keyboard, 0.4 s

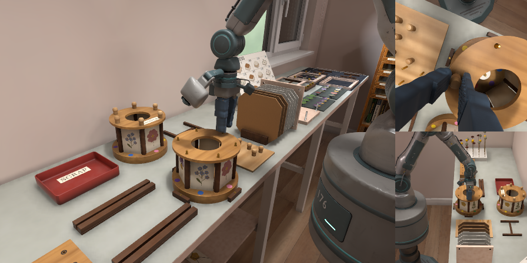R 81 332 732, -1 100 -2, -57 -2 -82, 17. Base. Camera 496, 1 43 90, 100 -2 0

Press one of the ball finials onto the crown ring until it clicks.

> f11 x17
